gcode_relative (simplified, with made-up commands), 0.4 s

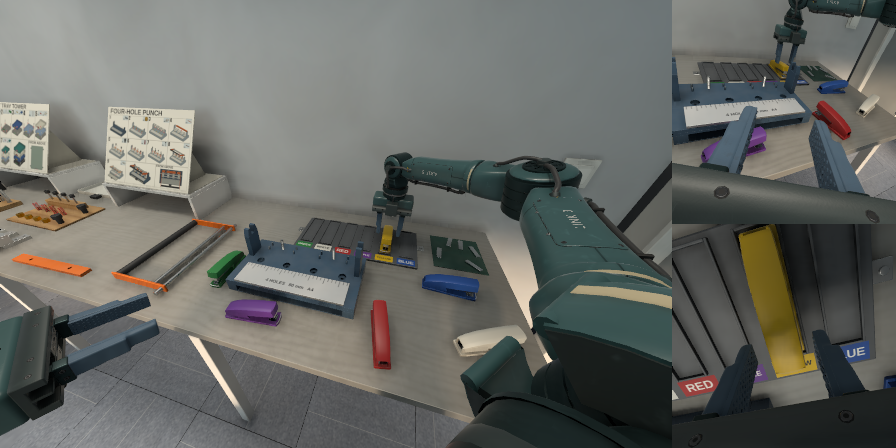R 527 -472 933, -1 1 -100, -73 -69 0, 50. L 389 91 1075, 25 -95 -17, -97 -26 1, 48. Base. Camera 107 -44 1341, 72 -41 -55, -49 -87 0

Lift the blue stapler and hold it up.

T1 G91 G1 X-39.3 Y21.7 Z45.6 A-0.8 B-0.1 C-28.1 S50.0
